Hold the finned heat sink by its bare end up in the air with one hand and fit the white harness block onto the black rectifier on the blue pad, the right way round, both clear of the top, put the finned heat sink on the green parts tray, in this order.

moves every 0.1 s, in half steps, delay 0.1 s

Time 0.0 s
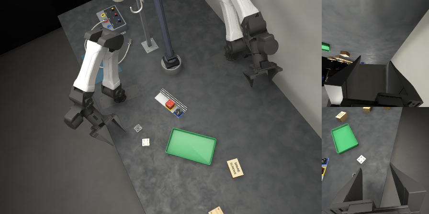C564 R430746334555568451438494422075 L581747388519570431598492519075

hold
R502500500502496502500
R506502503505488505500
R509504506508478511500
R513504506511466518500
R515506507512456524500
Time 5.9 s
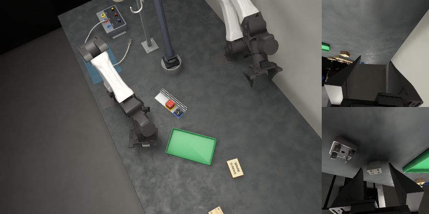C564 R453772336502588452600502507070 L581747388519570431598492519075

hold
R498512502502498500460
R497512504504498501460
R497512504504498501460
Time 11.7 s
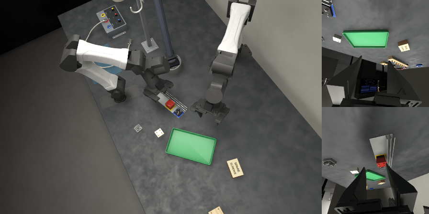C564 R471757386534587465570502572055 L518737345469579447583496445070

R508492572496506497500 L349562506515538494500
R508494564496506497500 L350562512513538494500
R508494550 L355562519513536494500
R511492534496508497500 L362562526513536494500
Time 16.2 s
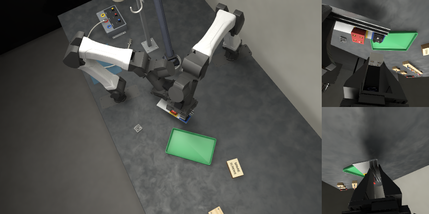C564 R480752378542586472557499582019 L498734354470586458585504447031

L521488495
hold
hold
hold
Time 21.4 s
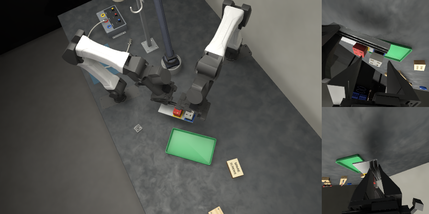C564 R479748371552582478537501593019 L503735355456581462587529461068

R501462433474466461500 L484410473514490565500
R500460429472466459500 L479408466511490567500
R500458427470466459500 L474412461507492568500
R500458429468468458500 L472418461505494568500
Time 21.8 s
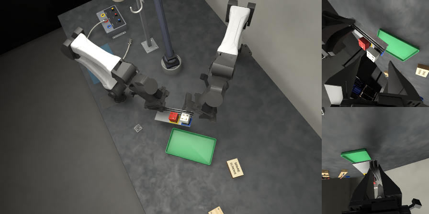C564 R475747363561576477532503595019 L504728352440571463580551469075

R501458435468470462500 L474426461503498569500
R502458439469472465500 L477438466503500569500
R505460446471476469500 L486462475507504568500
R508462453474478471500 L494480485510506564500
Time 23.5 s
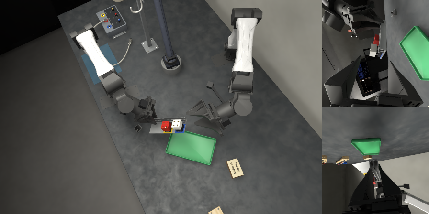C564 R469744350576560476522510597019 L504721344410527466536591479075

L437540465499496506500
L421538463499498504500
L422526469
L438512472
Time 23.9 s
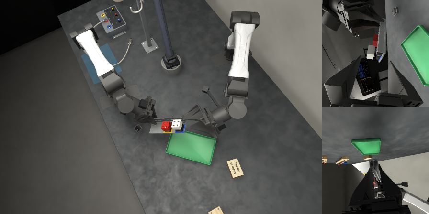C564 R469744350577560476522510597019 L497725342409525467534592479075

L460496471493496503500
hold
hold
L495496481498496502460
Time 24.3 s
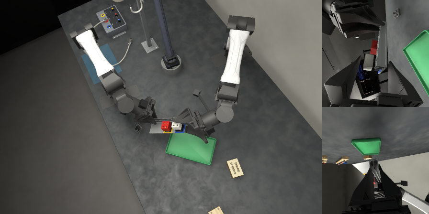C564 R469744350576560476522510597019 L490727340409525467533592479075

L497500483498498502460
L496500485498498500460
L496500485498498500460
L496498487498498502461
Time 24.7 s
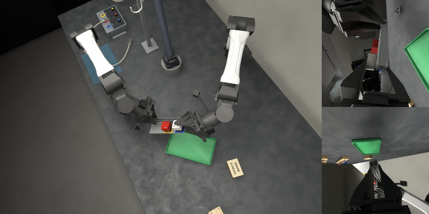C564 R469744349577560476522511597019 L490727340409525467533592478039

hold
hold
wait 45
L496494489500498502530
hold
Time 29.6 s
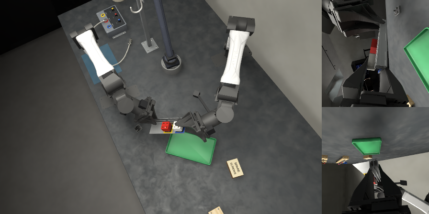C564 R469744349577559476522511597019 L490728339409525467533592478035

hold
hold
L503492492
L522488500
R520484487491494492500 L549480510
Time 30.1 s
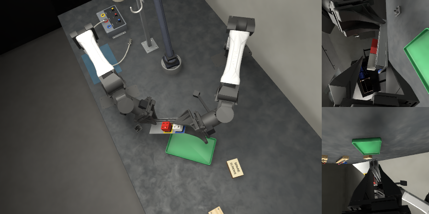C564 R469744349577559476522511597019 L490728339409525466533592479065

R531488483494496499500 L577472523
R549496474499500508500 L605464538498496502500
R571502461505506519500 L621458550498492502500
R590502444506512525500 L624460559498490502500
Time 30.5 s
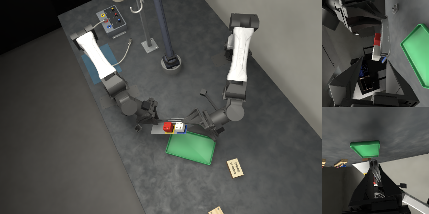C564 R471748351574564481519507598019 L501726340411525463534592480065

R601504427505518529500 L621468565498486500500
R601514425507522530500 L609478563500484500500
R595528430509524530500 L590488557502486500500
R580532442510522528500 L563494547502490500500
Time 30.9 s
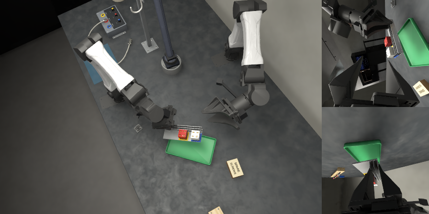C564 R487753343559579485522502598019 L521720347416524452536591482065

R560526457508520524500 L535498534
R540514468506516515500
R524498478501512508500 L503502519
hold
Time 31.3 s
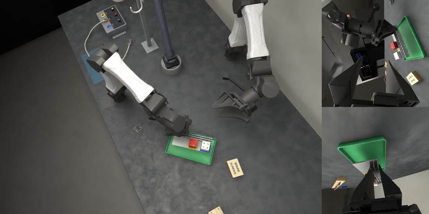C564 R493759340549586486528500596019 L526720350417524449537591484065

hold
hold
hold
hold
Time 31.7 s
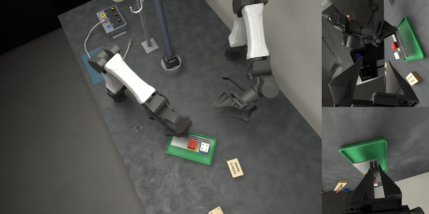C564 R492759340546588486530499595019 L526720350417524450537592484065

R523480484
hold
R523488482493500491500
R526506480492500485500
R526526478493500481500
R523542482
R516550488496500485500
R514544486
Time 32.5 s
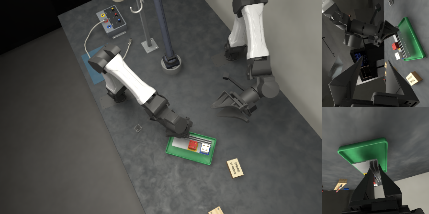C564 R492762339548587485530499595019 L526720350417524450537592484065

R519530483496500489500
R522516479
R524508480
hold
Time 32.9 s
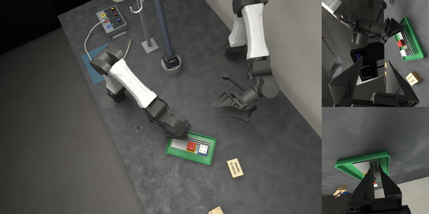C564 R491770340547587486531498595019 L526720350417524450537592484065

R519500485496500489500
hold
hold
R516498486497500491526
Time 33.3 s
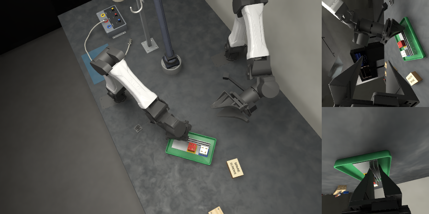C564 R492770339548587486531499595019 L526720350417524450537592484065

hold
R512498490
hold
R505494495
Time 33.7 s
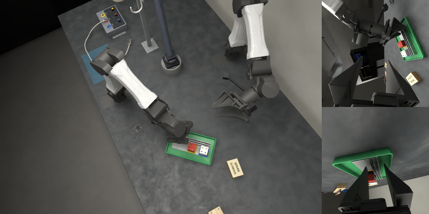C564 R493770338550585484531499595045 L526720350417524450537592484065

R501476496
R494452499
R481418503
R471386505499500496515
R460364510
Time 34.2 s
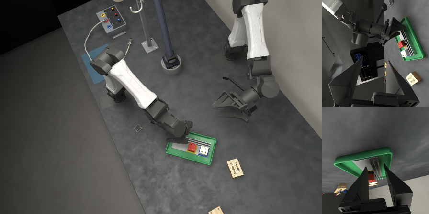C564 R492768338549586485531499595045 L526720350417524450537592484065

R453368517499498496516
R452394522
R457430527
R467462525
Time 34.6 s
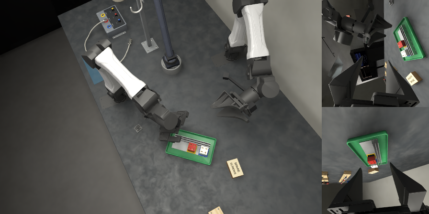C564 R487747338553583481532501595075 L526720350417524450537592484065

hold
hold
hold
hold
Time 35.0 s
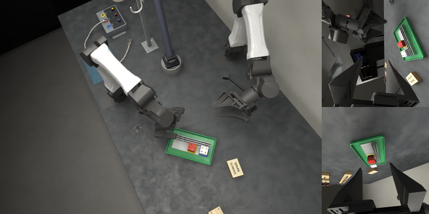C564 R484746341550585484532499595075 L526720350417524450537592484065

hold
hold
hold
hold
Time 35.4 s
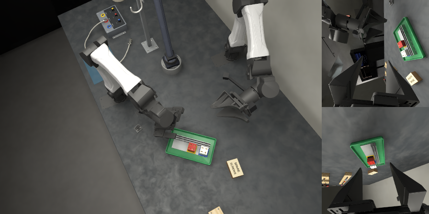C564 R483747341550586485532498595075 L526720350417524450537592484065

hold
hold
hold
hold
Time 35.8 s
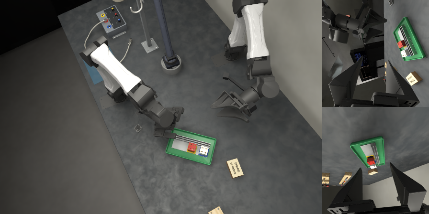C564 R483747341550586485532498595075 L526720350417524450537592484065

done
